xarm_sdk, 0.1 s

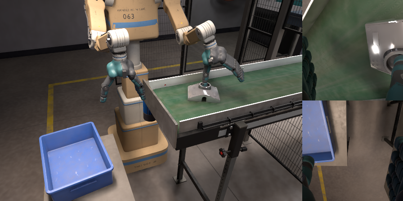R 662 -241 408, 0 0 -100, 0 100 0, 154, tips 0 -91 180, 43 88 184, 14 88 184, -14 88 184, -43 88 184. L 704 279 419, 26 35 -90, -57 -70 -44, 156, tips 0 98 180, 43 -93 183, 14 -93 183, -14 -93 183, -43 -93 183. Camera 1534 -421 949, -78 29 -55, 35 94 0
right.set_servo_cartesian([661.9, -241.3, 407.5, -179.8, -0.1, -180.0])
right.set_gripper_position(836)
right.move_thumb(0.0, -91.4, 180.3)
right.move_index(42.7, 88.2, 183.6)
right.move_middle(14.2, 88.2, 183.6)
right.move_ring(-14.2, 88.2, 183.6)
right.move_little(-42.7, 88.2, 183.6)
left.set_servo_cartesian([704.4, 278.9, 419.2, -153.9, 0.9, -38.6])
left.set_gripper_position(850)
left.move_thumb(0.0, 97.8, 179.9)
left.move_index(42.7, -93.3, 183.5)
left.move_middle(14.2, -93.3, 183.5)
left.move_ring(-14.2, -93.3, 183.5)
left.move_little(-42.7, -93.3, 183.5)

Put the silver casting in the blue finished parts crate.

right.set_servo_cartesian([662.9, -242.2, 408.5, -180.2, -0.1, -181.5])
right.set_gripper_position(832)
right.move_thumb(0.0, -91.0, 180.0)
right.move_index(42.7, 87.9, 183.2)
right.move_middle(14.2, 87.9, 183.2)
right.move_ring(-14.2, 87.9, 183.2)
right.move_little(-42.7, 87.9, 183.2)
left.set_servo_cartesian([705.2, 234.3, 419.3, -154.4, 0.8, -40.1])
left.move_thumb(0.0, 103.5, 176.9)
left.move_index(42.7, -93.4, 183.4)
left.move_middle(14.2, -93.4, 183.4)
left.move_ring(-14.2, -93.4, 183.4)
left.move_little(-42.7, -93.4, 183.4)
